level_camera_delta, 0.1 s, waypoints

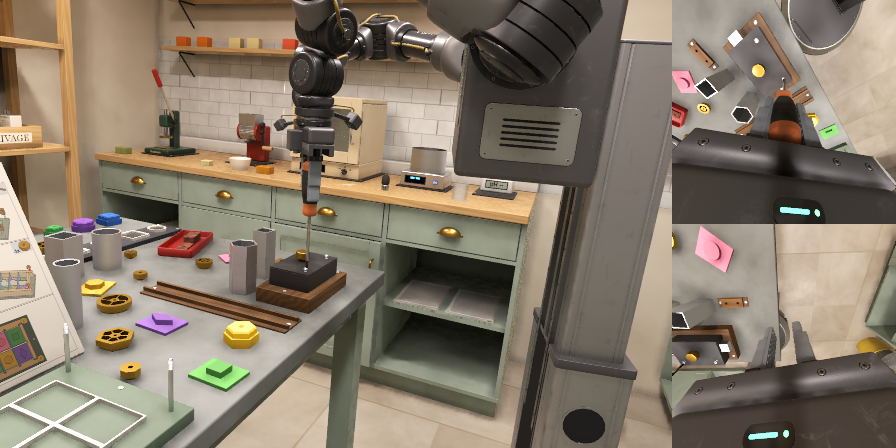R -58 204 1239, 0 100 0, 21 0 98, 24. L -36 170 907, 1 100 0, 31 0 -95, 29. Base. Camera 388, 2 24 97, 100 -7 0

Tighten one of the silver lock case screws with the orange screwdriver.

R499500500500500500500 L498490500500497500471
